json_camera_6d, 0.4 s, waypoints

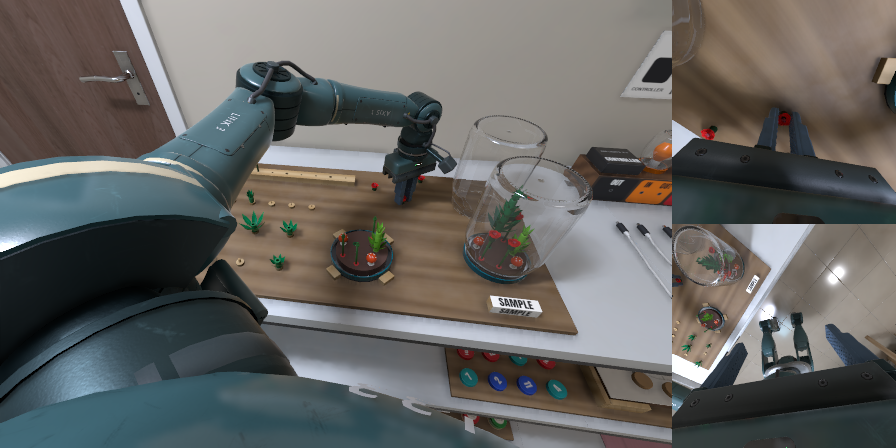R 334 -64 99, 0 72 70, 68 51 -52, 110. L 163 -64 699, 0 71 70, -89 33 -33, 16. Base. Head 47 44. Camera 1296, 0 -72 -70
{"right": {"position": [0.334, -0.064, 0.099], "rotation": [0.729, -0.477, 0.492, 0.685, 0.507, -0.523], "gripper": 0.110}, "left": {"position": [0.163, -0.064, 0.699], "rotation": [0.462, 0.620, -0.635, -0.887, 0.326, -0.327], "gripper": 0.016}, "base": [0.000, 0.000, 0.000], "head": [0.816, 0.770]}

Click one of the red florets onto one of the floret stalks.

{"right": {"position": [0.334, -0.064, 0.099], "rotation": [0.729, -0.477, 0.492, 0.685, 0.507, -0.523], "gripper": 0.110}, "left": {"position": [0.121, -0.070, 0.623], "rotation": [0.462, 0.620, -0.635, -0.887, 0.326, -0.327], "gripper": 0.013}, "base": [0.000, 0.000, 0.000], "head": [0.816, 0.770]}
